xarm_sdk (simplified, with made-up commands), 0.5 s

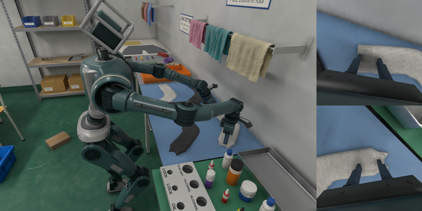R 603 -301 815, 0 0 -100, -65 -76 0, 45. L 679 -14 823, 54 2 -84, 5 -100 1, 45. Base. Camera 79 -937 1472, 20 83 -52, 97 -23 0
right.set_servo_cartesian([603.3, -300.8, 815.2, 179.9, -0.1, -40.3])
right.set_gripper_position(351)
left.set_servo_cartesian([678.5, -14.2, 822.6, 179.3, -32.8, 3.5])
left.set_gripper_position(351)
base.move(0.0, 0.0, 0.0)

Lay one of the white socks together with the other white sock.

right.set_servo_cartesian([602.8, -300.7, 811.5, 179.8, -0.1, -40.3])
left.set_servo_cartesian([681.4, -13.4, 819.0, 179.3, -32.8, 3.5])
